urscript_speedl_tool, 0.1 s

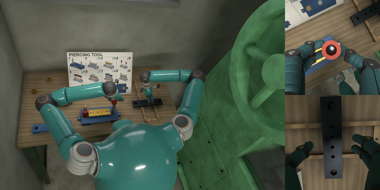R 253 1140 905, 29 95 7, 25 0 -97, 76, tips 0 -47 146, 12 46 147, -12 46 147. L 20 1020 782, 15 89 44, 95 -1 -31, 26, tips 0 21 146, 12 -22 147, -12 -22 147. Base. Camera 1216, 14 77 63, 98 -18 0

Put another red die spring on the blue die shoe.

speedl(in_tool([0.000, 0.000, 0.000, 0.00, 0.00, 0.00]), a=5) # right
rq_move(101) # right
set_thumb([0.000, 0.000, 0.000]) # right
set_index([0.000, 0.000, 0.000]) # right
set_middle([0.000, 0.000, 0.000]) # right
speedl(in_tool([-0.027, -0.002, 0.060, 0.00, 0.00, 0.00]), a=5) # left
rq_move(233) # left
set_thumb([0.000, 0.000, 0.000]) # left
set_index([0.000, 0.000, 0.000]) # left
set_middle([0.000, 0.000, 0.000]) # left
set_base([0.000, 0.000, 0.00])
